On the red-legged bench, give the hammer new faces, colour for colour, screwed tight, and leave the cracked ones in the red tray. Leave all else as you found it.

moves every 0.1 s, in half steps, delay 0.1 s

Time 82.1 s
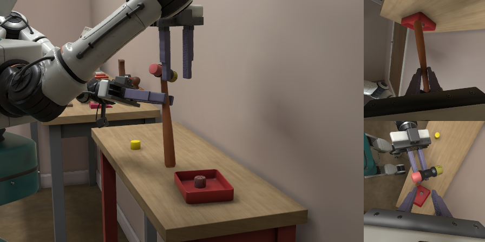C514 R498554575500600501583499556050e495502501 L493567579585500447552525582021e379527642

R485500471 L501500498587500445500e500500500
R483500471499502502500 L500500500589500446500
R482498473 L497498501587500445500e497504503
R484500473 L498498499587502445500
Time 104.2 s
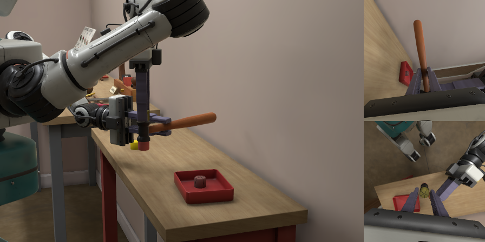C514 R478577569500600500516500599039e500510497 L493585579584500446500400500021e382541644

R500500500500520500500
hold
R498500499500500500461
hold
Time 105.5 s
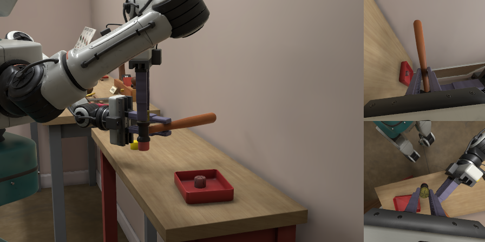C514 R478578569500600500497500600029e500511498 L493585579584500447500400500021e382541644

R500500500500390500500
R500500500500390500500e509514505
R500500500500392500500
R500500500500392500500
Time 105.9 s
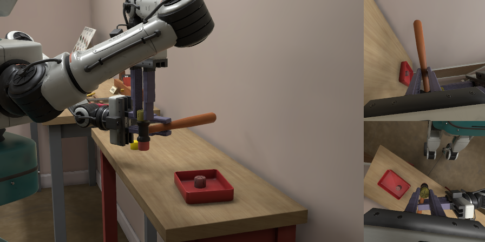C514 R478577569500600500424500565029e503515499 L493585579584500447500400500021e382541644

R500500500500390500500
R500500500500390500500e504514506
R500500500500390500500
R500500500500390500500
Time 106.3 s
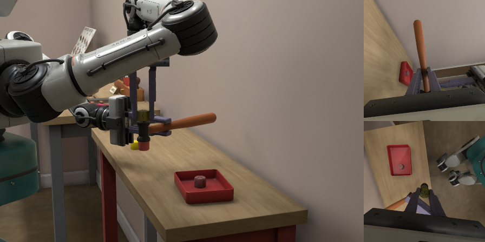C514 R478577569500600500401500488029e505519500 L493585579584500446500400500021e382542644

R500500500500390500500e506512506
R500500500500392500500
R500500500500392500500
R500500500498390499500
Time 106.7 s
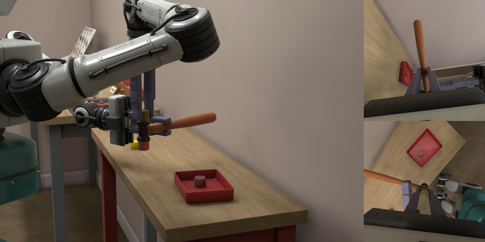C514 R478577569500600500441500419029e506522501 L493585579584500446500400500021e382541644

R500500500498390499500e504512508
R500498500500390500500
R500498500500390500500e502510505
R500498500500390500500
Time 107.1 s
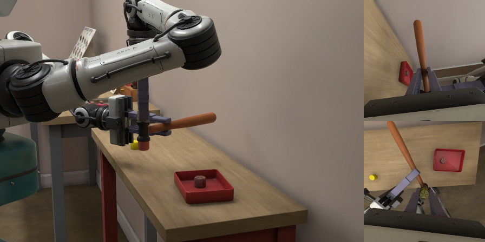C514 R478577569500600500521500402029e507526502 L493585579584500446500400500021e382542644

R500498500500390500500
R500496500500390500500e504512508
R500496500500392500500
R500496500500392500500
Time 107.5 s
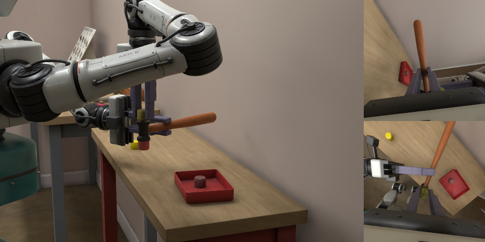C514 R478577569499600500586500449029e508529503 L493585579584500447500400500021e382541644

R500498500500390500500e502508505
R500498500500400500500
R498498499501440498500
hold
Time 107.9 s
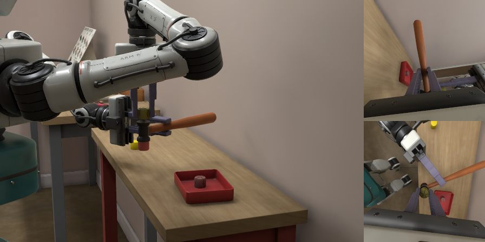C514 R478576569500600499598501521029e509531505 L493585579584500446500400500021e382541644

R500500500500498500500
hold
hold
R500484500500504500500
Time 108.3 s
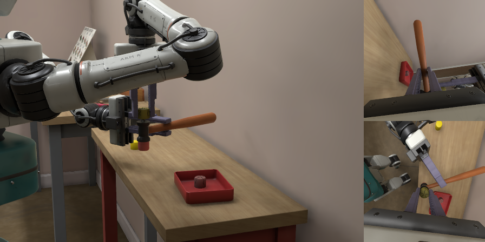C514 R478576569500600500597500524029e509532505 L493585579584500446500400500021e382541644

R503468499500508500500
R515476486500516500500
R531496473500524500500
R542518466500530500500
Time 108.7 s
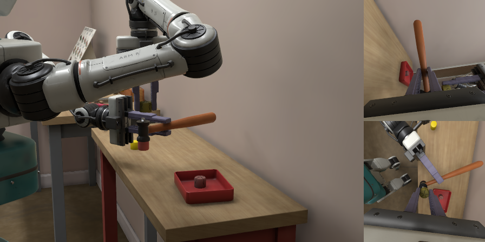C514 R480572567500600500599500515029e508530504 L493585579584500446500400500021e382541644

R547532461500532500500
R550540460500534500500
R552542459498534499500
R556546456498532499500
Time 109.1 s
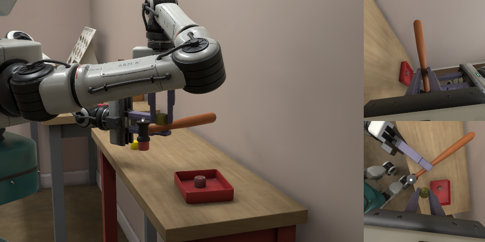C514 R491579559499600500600501490029e509536492 L493585579584500446500400500021e382541644

R558550455501528498500
R559554453501526498500
R559554451500526500500
R559556451500524500500
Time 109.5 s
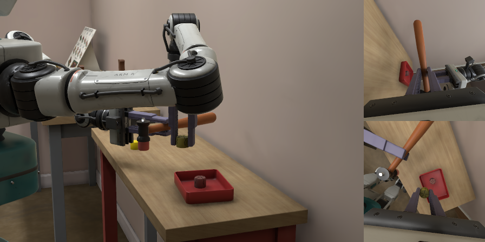C514 R503590549499600500595501469029e507542478 L493585579584500446500400500021e382541644

R556556454499522497500
R541550468499518497500
R524538481501514498500
R511520491
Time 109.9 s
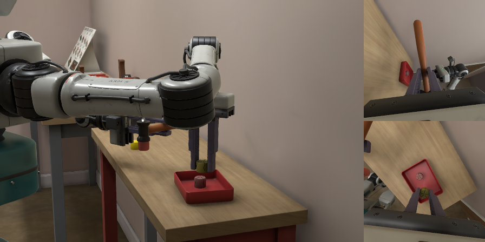C514 R514602540500600500589500455029e503547468 L493585579584500446500400500021e382541644

R503506499500502500500
hold
hold
R500516500
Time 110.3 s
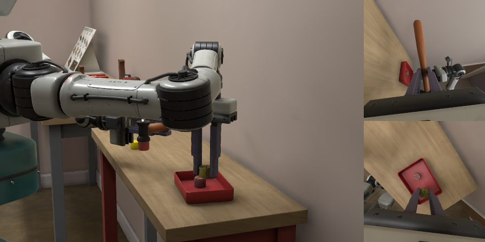C514 R515604540500600500588500453029e502547466 L493585579584500446500400500021e382541644

R501532498
R501538498
R500536500
R500532500
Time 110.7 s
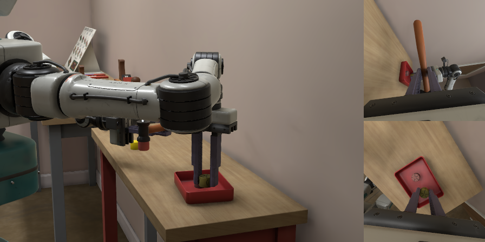C514 R515610539500600500588500453029e502548466 L493585579584500446500400500021e382541644

R500524500500500500511
R500512500
R500504500
hold
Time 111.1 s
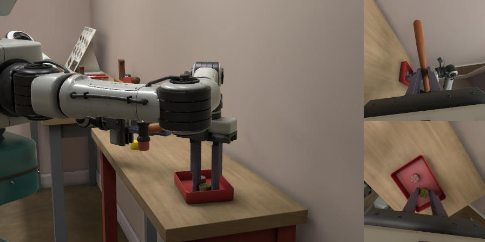C514 R515615539500600500588500453040e502549466 L493585579584500446500400500021e382541644

R500496500
R500480500
R499460502
R497442514e507484515 Le501500498
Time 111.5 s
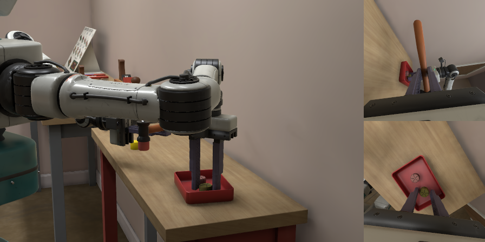C514 R515612539500600500588500453040e502549466 L493585579584500446500400500021e382541644

R495432532500498500500
R493430557500496500500
R490436577
R489440587500496500500
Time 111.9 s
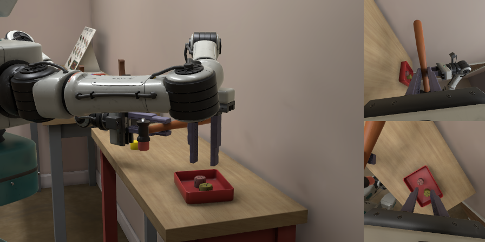C514 R514597549500600500589500455040e505545473 L493585579584500446500400500021e382541643

R489442587500494500500
R489442587
R489442587500496500500
R484446590500494500500
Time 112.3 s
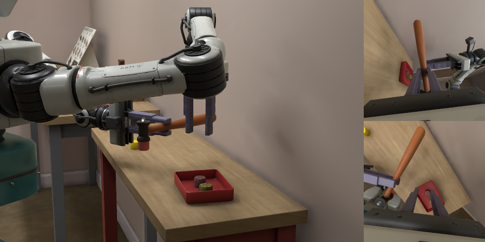C514 R511584568500600499590500457040e510539493 L493585579584500446500400500021e382541643

R479452590
R474462593503496499500e484466590
R469472595503494499503e477470591
R461486594501494498500e471480589
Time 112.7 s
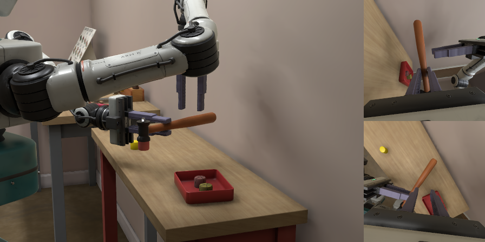C514 R506574588499600499592500461040e508531515 L493585579584500446500400500021e382541643

R453500594501494498505e467490590
R448514590e466496581
R443526584502496501503
R442538577502494501500
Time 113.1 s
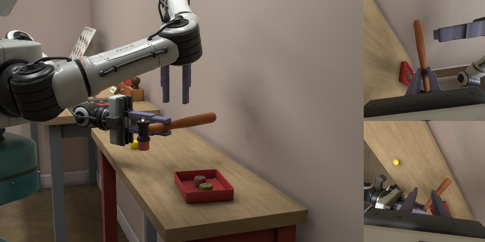C514 R496575608500600499593500464048e500528535 L493585579584500446500400500021e382541643

R439546572
R438550569503496499500
R437554567503496499505
R437554565502496501500
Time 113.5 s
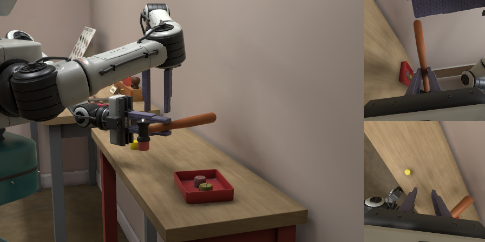C514 R482586624500600499595500468053e492532550 L493585579584500446500400500021e382541643

R438554563502496501500
R441558560502496501500
R450560553500496500500
R471554530
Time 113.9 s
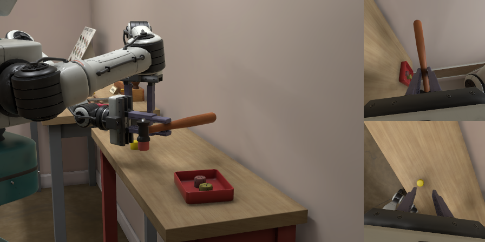C514 R469598637499600499596500471053e480538562 L493585579584500446500400500021e382541643

R490544511503498499503
R499524502
hold
R500500500
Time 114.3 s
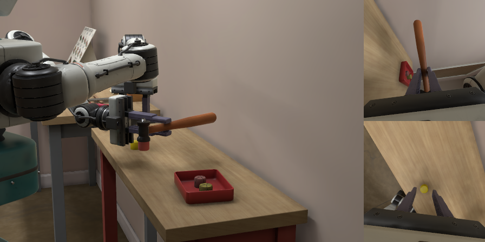C514 R467606640500600500596500472053e476543566 L493585579584500446500400500021e382541643

R500500500500500500503
hold
hold
R500512500500500500497
R500526500500500500490
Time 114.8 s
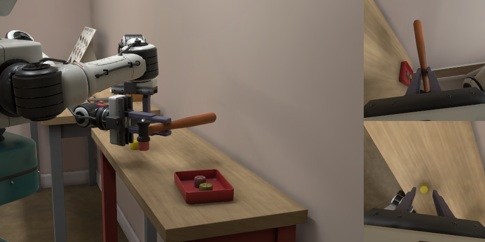C514 R467606640500600500596500472056e476543566 L493585579584500446500400500021e382541643

R500532500
R500532500500500500496
R498528499
R500522500
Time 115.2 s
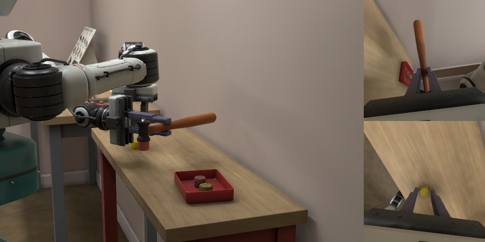C514 R467613640500600499596500472042e477546566 L493585579584500446500400500021e382541643

R500512500
R500504500
hold
R500500500500500500460
R500500500500500500460
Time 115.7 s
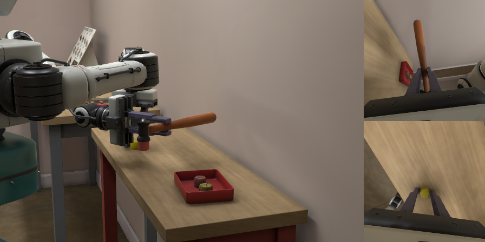C514 R467616640500600500596500472042e477547566 L493585579584500446500400500021e382541643

R500500500500500500460
hold
hold
R500498500500500500470
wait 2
R500490500
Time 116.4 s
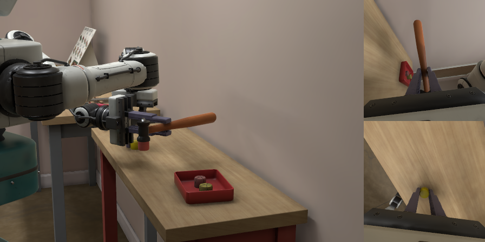C514 R467615640500600500596500472029e477547566 L493585579584500446500400500021e382541643

R500472500
R504452495500498500500
R510434482500494500500
R522426467500490500500
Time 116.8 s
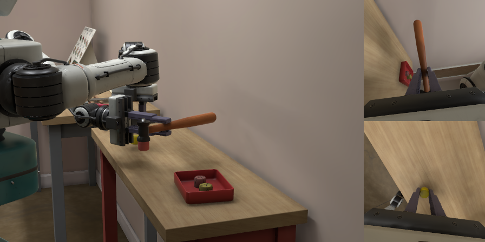C514 R467610640500600500596500472029e477544566 L493585579584500446500400500021e382541643

R536426451499488502500
R544428441499486502500
R543430437499484502500
R541432436498482499500
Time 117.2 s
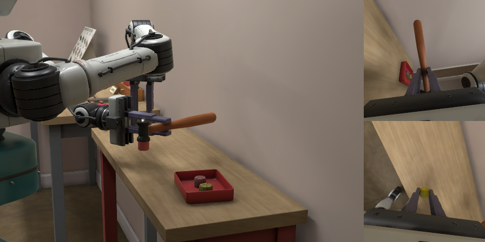C514 R474594630500600500598500481029e487536557 L493585579584500446500400500021e382541643

R538432433498482499500
R533438424498484499500
R524444417497482501500
R514454412497482501500
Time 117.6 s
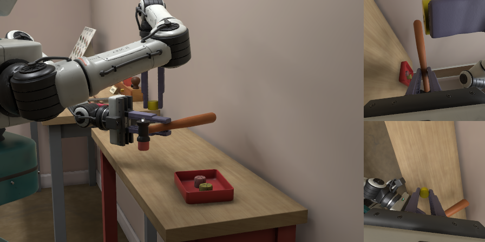C514 R482579615500600500600500494029e496530543 L493585579584500446500400500021e382541643

R503464406498484499500e533484423
R494472401498486499500e528478414
R484482399497486501500e523478410
R478490399497486501500
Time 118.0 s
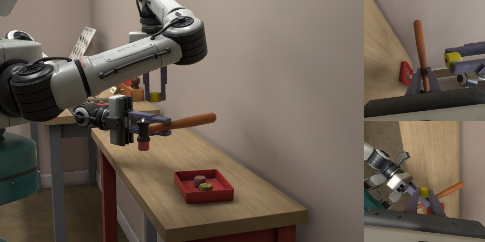C514 R484570595501600501600499507029e503526526 L493585579584500446500400500021e382541643

R476492399497486501500
R479500414497486501500
R484512442497488501500
R490516469
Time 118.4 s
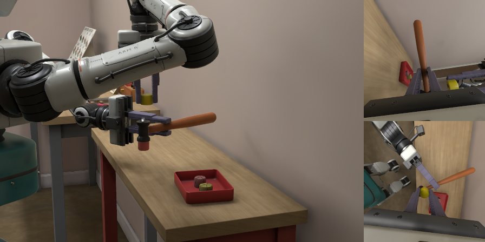C514 R479569574501600501598499518029e507526509 L493585579584500446500400500021e382541643

R496508488499498502500
hold
hold
hold
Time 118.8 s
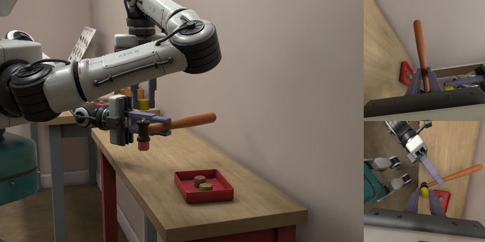C514 R478571570500600500598500521029e508528505 L493585579584500446500400500021e382541643

R500508500
R498518499
R499524497
R499524497
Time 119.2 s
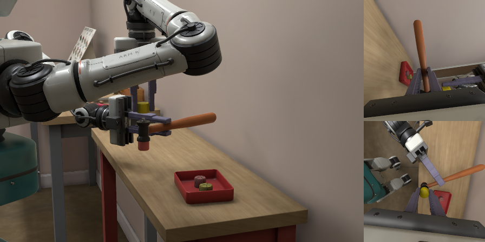C514 R478573569500600500598500521029e508529505 L493585579584500446500400500021e382541643

R501518498
R500514500e499498496
R500510500
R500506500
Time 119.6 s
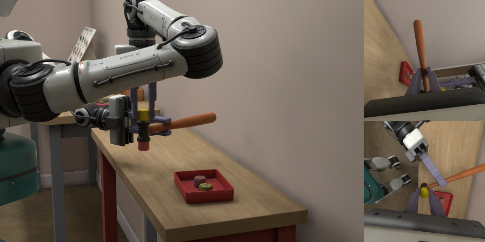C514 R478577569500600500598500520029e508530504 L493585579584500446500400500021e382541643

hold
R500502500
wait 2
R500502500498546499500
R500502500498590499500
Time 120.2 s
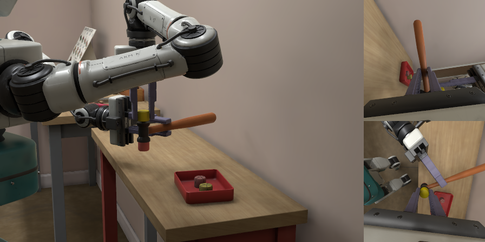C514 R478577569500600500599500516029e508530504 L493585579584500446500400499021e382541643

R498502499500608500500
R498502499500610500500e496484494
R500504500500610500500
R500504500498610499500
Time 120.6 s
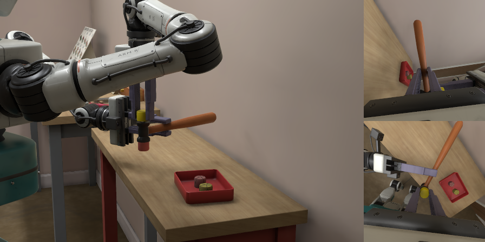C514 R478577569500600500580500441029e508528503 L493585579584500446499400499021e382541643

R500504500498610499500e495484496
R499502502500610500500
R499502502500608500500
R499502502500608500500e493480495
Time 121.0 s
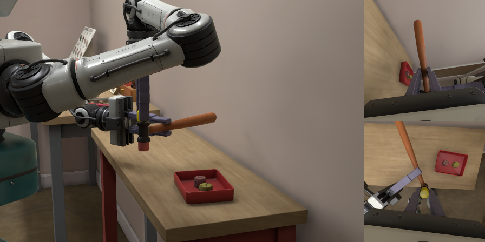C514 R478578569500600500511500401029e507525502 L493585579584500446499400499021e382541643

R500504500498610499500
R500502500498610499500
R500504500498610499500
R500504500500610500500e492482497
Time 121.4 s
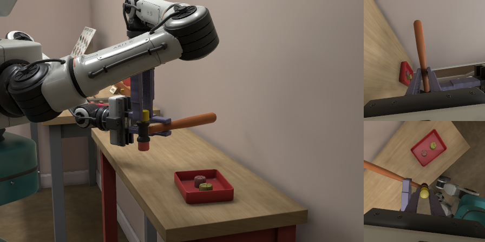C514 R478577570500600500435500424029e506522501 L493585579584500446500400500021e382541643

R500504500500610500500
R500502500498610499500
R502504501497610501500e492482499
R502504501500610500500
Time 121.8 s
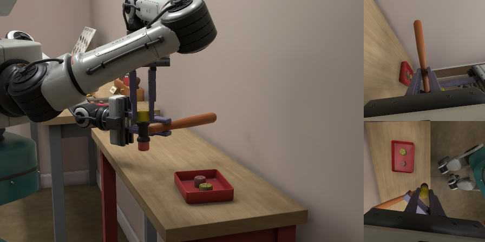C514 R478578570500600500400500496029e504518500 L493585579584500446500400500021e382541643

R500502500498608499500
R500502500498608499500e490480499
R502504501500610500500
R502504501500610500500
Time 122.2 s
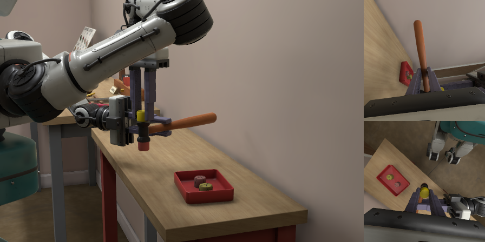C514 R478578570500600500436500577029e502513498 L493585579585500447500400499021e382541643

R501502498498610499500e488478498
R500502500498610499500
R500504500498610499500
R501504498498610499500e484476497
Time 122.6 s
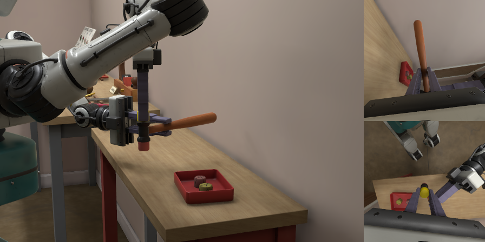C514 R478578569500600500502500600029e500510498 L493585579585500447500400500021e382541643

R501504498498610499500
R501502498498602499500
R500502500498564499500
R500504500498524499500
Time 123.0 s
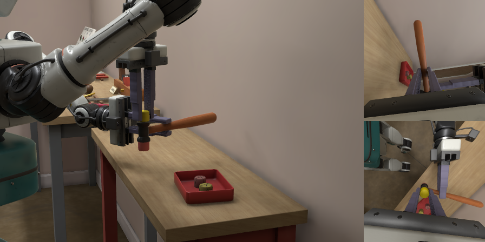C514 R478578569500600500570500571029e497505497 L493585579585500447500400500021e382541643

hold
hold
R501502498498500499510
hold
hold
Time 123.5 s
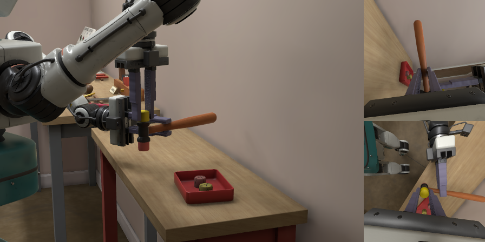C514 R478578569500600500574500568029e496505497 L493585579584500447500400500021e382541643

R500502500
R500500500500492500500
R500500500500452500500
R500500500500412500500e512516502
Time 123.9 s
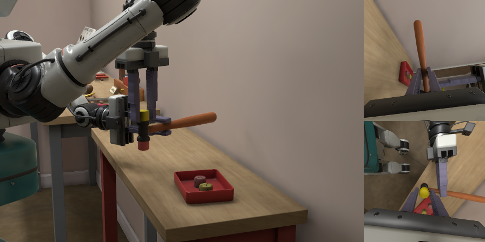C514 R478578569500600500572500569039e497505497 L493585579584500446500400500021e382541643

R500500500500394500500
R500498500500390500500
R500498500500390500500e513520505
R500500500499390502500
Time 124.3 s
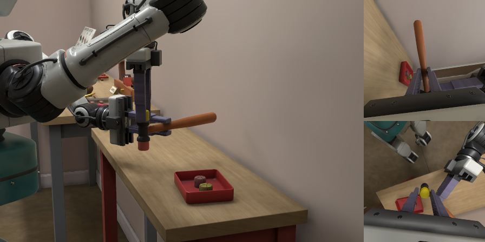C514 R478578569500600500507500600039e500510498 L493585579584500446500400500021e382541643

R500500500500388500500
R500500500502388501500e508518501
R498500499500390500500
R498498499500390500500
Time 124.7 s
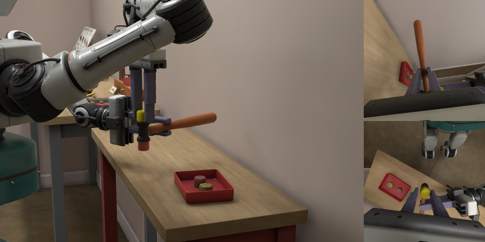C514 R478578569500600500430500571039e502514498 L493585579584500446500400500021e382541643

R500498500500390500500
R500500500499390502500e507514505
R500500500500390500500
R499498502500390500500
